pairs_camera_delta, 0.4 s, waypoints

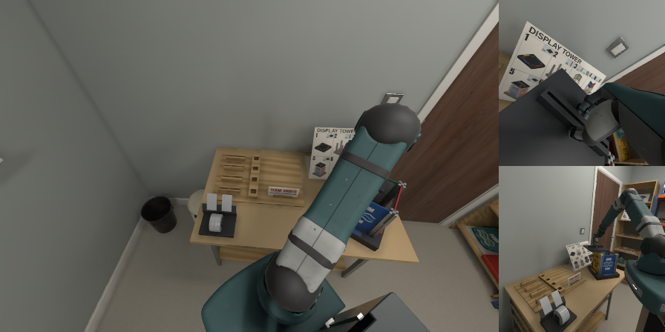R 504 -21 887, 5 70 71, 57 -60 55, 20, tips 16 24 125, 24 58 126, 4 59 125. Base. Head -30 48. Camera 940, 0 -67 -74

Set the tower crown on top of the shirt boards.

position x=+17 y=+7 z=-5 rotation rx=+0.0 ry=+1.4 rz=+0.8 grip=-15 thumb thumb_x=+2 thumb_y=+30 thumb_z=-10 index index_x=-4 index_y=-19 index_z=-8 middle middle_x=+0 middle_y=-10 middle_z=-5 | base forward=+0 left=+0 turn_left=+0.0
